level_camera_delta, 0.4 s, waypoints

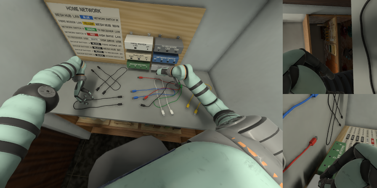R 147 463 492, 7 68 73, -100 0 10, 0, tips 12 32 104, 15 40 105, 5 37 58. L -282 489 271, 58 75 -31, 47 0 88, 16, tips 12 -19 105, 13 -59 105, 6 -36 63. Base. Head -22 50. Camera 571, 3 83 55, 100 -4 0

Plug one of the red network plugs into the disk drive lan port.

R496437459500500500500t500504499i500501500m500500501 L500500500500500500501i500500500m500500500 B500500500 E501500
